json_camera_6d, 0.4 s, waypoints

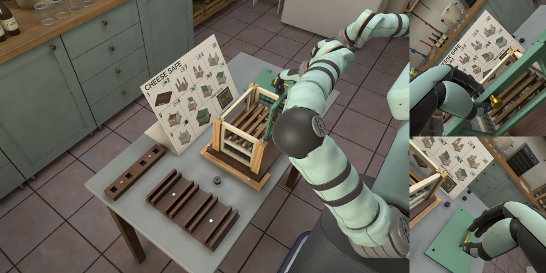R 412 -262 1070, 1 66 76, -75 -50 44, 18, tips 13 24 104, 20 54 106, 5 54 105. L 244 -127 903, 0 63 77, 79 48 -39, 7, tips 13 -30 104, 20 -49 105, 5 -49 105. Base. Camera 917, 0 -65 -76
{"right": {"position": [0.412, -0.262, 1.070], "rotation": [-0.665, 0.568, -0.485, -0.746, -0.498, 0.441], "gripper": 0.018, "thumb": [0.013, 0.024, 0.104], "index": [0.020, 0.054, 0.106], "middle": [0.005, 0.054, 0.105]}, "left": {"position": [0.244, -0.127, 0.903], "rotation": [0.615, -0.611, 0.499, 0.788, 0.476, -0.390], "gripper": 0.007, "thumb": [0.013, -0.030, 0.104], "index": [0.020, -0.049, 0.105], "middle": [0.005, -0.049, 0.105]}, "base": [0.000, 0.000, 0.000]}

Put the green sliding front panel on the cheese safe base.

{"right": {"position": [0.412, -0.262, 1.071], "rotation": [-0.665, 0.568, -0.485, -0.746, -0.498, 0.441], "gripper": 0.018, "thumb": [0.012, 0.024, 0.104], "index": [0.020, 0.054, 0.106], "middle": [0.005, 0.054, 0.105]}, "left": {"position": [0.243, -0.072, 0.964], "rotation": [0.615, -0.626, 0.480, 0.789, 0.481, -0.383], "gripper": 0.000, "thumb": [0.015, -0.045, 0.099], "index": [0.018, -0.041, 0.102], "middle": [0.005, -0.042, 0.102]}, "base": [0.000, 0.000, 0.000]}
